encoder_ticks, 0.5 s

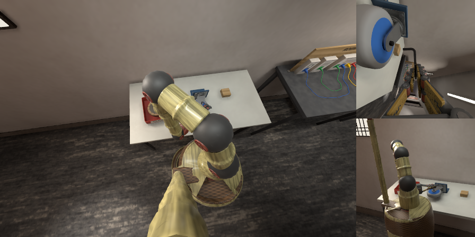R joints -46 32 46 120 -85 88 -86, 393 -24 986, 65 -76 0, 18 15 97, 6. Torso joints 266. Camera 31 194 1731, 36 -1 -93, -3 -100 0
1529,2409,2573,3414,1082,3054,1075,6,266

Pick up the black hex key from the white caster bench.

1521,2440,2576,3382,1090,3051,1077,0,266
